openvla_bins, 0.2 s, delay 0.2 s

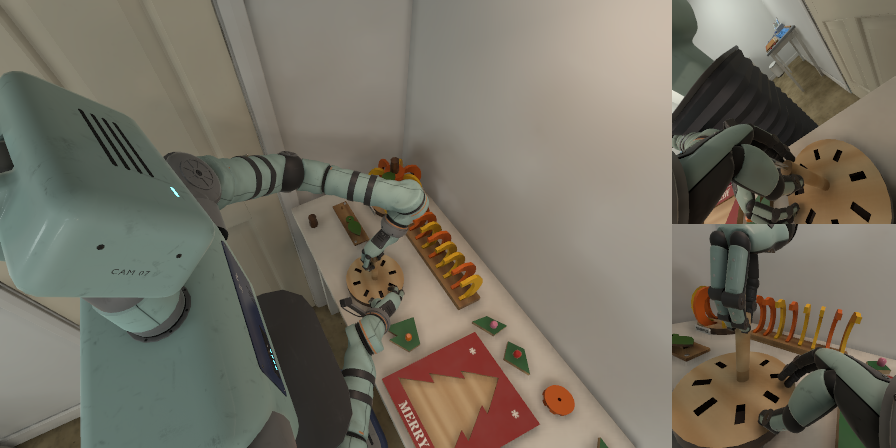R 122 190 970, -11 -1 99, 89 -45 10, 42, tips 14 12 105, 18 66 105, 4 66 105. L 100 96 943, 10 59 80, 76 -57 32, 16, tips 14 -25 105, 20 -53 105, 5 -53 106. Base. Camera 936, -10 -59 -80

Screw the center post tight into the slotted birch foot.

128 128 128 128 128 128 142 128 128 128 128 128 128 128 128 128 128 128 128 118 75 55 65 127 127 128 128 128 128 128 127 128 128 128 128
